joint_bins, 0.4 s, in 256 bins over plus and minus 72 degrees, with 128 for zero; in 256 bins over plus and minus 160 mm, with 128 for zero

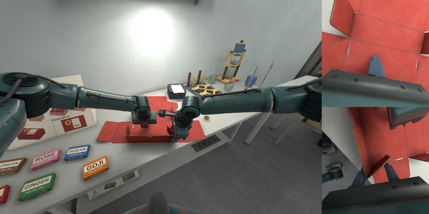R joints 97 31 -111 105 80 -56 -14, 475 -64 43, 23 21 -95, 97 0 24, 48. L joints 97 17 -119 86 75 -56 77, 564 65 18, 39 -1 -92, 0 -100 1, 0. Torso joints 293. Base. Camera 115 -2 476, 80 -1 -60, -2 -100 0

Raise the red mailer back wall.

128 134 128 130 128 128 124 111 128 128 128 128 128 128 128 0 128 128 128 128
